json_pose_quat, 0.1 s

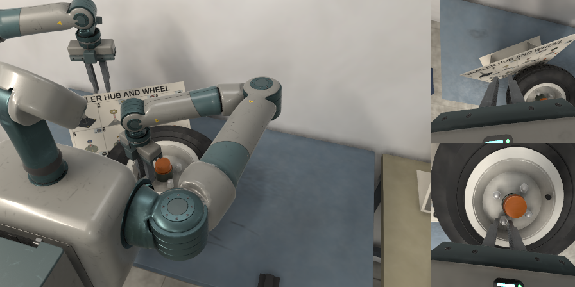R 376 3 161, 0 0 -100, -39 -92 0, 25. L 560 220 323, 0 0 -100, 34 -94 0, 27. Base. Camera -279 -412 1086, 67 20 -72, 29 -96 1
{"right": {"position": [0.376, 0.003, 0.161], "rotation": [0.001, 0.980, -0.201, 0.001], "gripper": 0.025}, "left": {"position": [0.560, 0.220, 0.323], "rotation": [0.001, -0.985, -0.174, -0.001], "gripper": 0.027}, "base": [0.000, 0.000, 0.000]}

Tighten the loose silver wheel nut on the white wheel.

{"right": {"position": [0.375, -0.002, 0.160], "rotation": [0.001, 0.994, 0.107, 0.001]}, "left": {"position": [0.560, 0.221, 0.322]}}
